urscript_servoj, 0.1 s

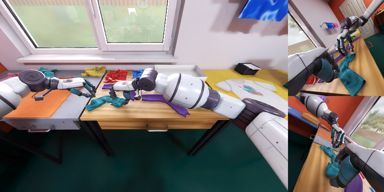R joints 103 31 -73 110 65 -45 9, 696 153 806, 11 30 -95, 36 88 32, 59, tips 22 19 153, 30 98 154, 6 99 154. L joints 85 74 -53 102 131 -46 -63, 722 332 820, 20 -38 -90, -40 81 -43, 0, tips 20 -52 152, 31 -66 155, 6 -66 154. Torso joints 268. Base. Head 0 42. Camera 265 0 1223, 74 0 -67, 0 -100 0
servoj([1.7918, 0.5470, -1.2709, 1.9192, 1.1403, -0.7917, 0.1486]) # right
rq_move(128) # right
set_thumb([0.022, 0.019, 0.153]) # right
set_index([0.030, 0.098, 0.154]) # right
set_middle([0.006, 0.099, 0.154]) # right
servoj([1.4787, 1.2989, -0.9164, 1.7725, 2.2881, -0.8016, -1.1005]) # left
rq_move(255) # left
set_thumb([0.020, -0.052, 0.152]) # left
set_index([0.031, -0.066, 0.155]) # left
set_middle([0.006, -0.066, 0.154]) # left
set_torso([0.268])
set_base([0.000, 0.000, 0.0000])
set_head([0.0011, 0.7321])

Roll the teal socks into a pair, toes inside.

servoj([1.8222, 0.5230, -1.2882, 1.9083, 1.1419, -0.8676, 0.1777]) # right
rq_move(127) # right
set_thumb([0.022, 0.018, 0.153]) # right
set_index([0.029, 0.099, 0.154]) # right
set_middle([0.006, 0.098, 0.154]) # right
servoj([1.4510, 1.2893, -0.9156, 1.8036, 2.2767, -0.7187, -1.0845]) # left
set_thumb([0.021, -0.053, 0.151]) # left
set_index([0.030, -0.063, 0.154]) # left
set_base([0.000, 0.000, -0.0003])
